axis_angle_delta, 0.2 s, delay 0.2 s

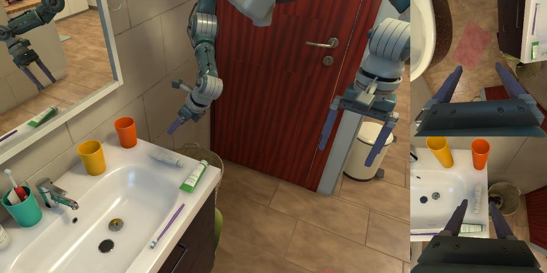R 279 -196 188, -5 -57 -82, -100 8 0, 52. L 389 300 370, 6 -4 -100, -6 -100 3, 80. Camera 922 266 778, -68 -37 -63, -48 88 -1

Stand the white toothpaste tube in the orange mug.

right position: 0.0 0.0 -4.3; rotation: 0.72 -0.51 0.47 0.1
left position: 0.0 0.0 -4.3
